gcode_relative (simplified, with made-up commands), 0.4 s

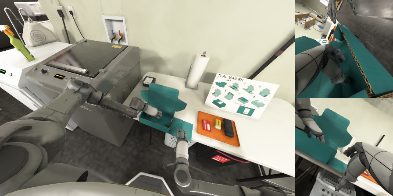R 425 -129 790, 67 4 -74, 74 -13 66, 104, tips 9 -10 133, 25 113 135, 7 112 136, -11 113 131. L 604 48 762, 40 -13 -91, 16 98 -7, 58, tips 12 -13 135, 25 -88 136, 7 -88 135, -11 -89 131. Base. Head 11 46. Camera 130 15 1466, 68 13 -72, 19 -98 0

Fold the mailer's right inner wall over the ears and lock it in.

T1 G91 G1 X-23.9 Y-19.7 Z-36.9 A1.3 B-13.8 C-6.5 S103.7
T2 G91 G1 X-0.1 Y-0.4 Z0.3 A0.0 B0.0 C0.0 S60.7
T2 M100 (index) -0.8 -1.1 1.0
